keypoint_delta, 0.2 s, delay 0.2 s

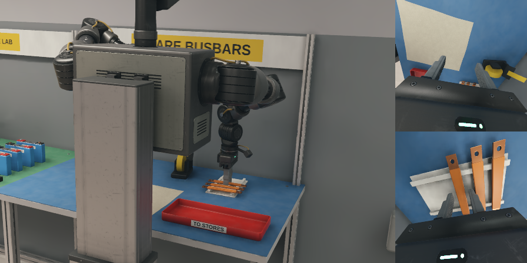R 145 608 1675, 0 100 0, -34 0 -94, 36. L -191 421 1648, -1 100 0, 37 0 93, 70. Base. Camera 1514, 1 23 97, 100 -4 0

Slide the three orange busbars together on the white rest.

R500500499488499468512499533 L500500500
